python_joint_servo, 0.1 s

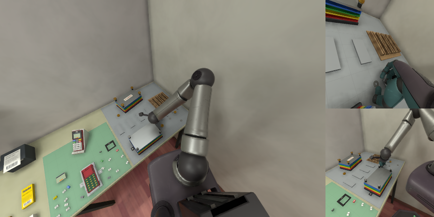R joints 28 63 47 122 56 -62 -44, 483 39 863, 0 0 -100, 87 -50 0, 12, tips 17 28 106, 17 66 108, 7 43 74, -10 40 66, -22 39 60. Torso joints 760. Base. Camera 14 132 1638, 58 -17 -80, -28 -96 0
arm.servo_j([0.484, 1.099, 0.825, 2.122, 0.982, -1.089, -0.771])
arm.gripper.move(0.012)
arm.move_thumb(0.017, 0.028, 0.106)
arm.move_index(0.017, 0.066, 0.108)
arm.move_middle(0.007, 0.043, 0.074)
arm.move_ring(-0.010, 0.040, 0.066)
arm.move_little(-0.022, 0.039, 0.060)
torso.move(0.760)
base.move(0.000, 0.000, 0.000)

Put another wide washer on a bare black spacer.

arm.servo_j([0.479, 1.114, 0.815, 2.118, 0.965, -1.091, -0.761])
arm.gripper.move(0.013)
arm.move_index(0.018, 0.066, 0.108)
arm.move_middle(0.007, 0.043, 0.073)
arm.move_ring(-0.010, 0.040, 0.065)
arm.move_little(-0.021, 0.039, 0.060)
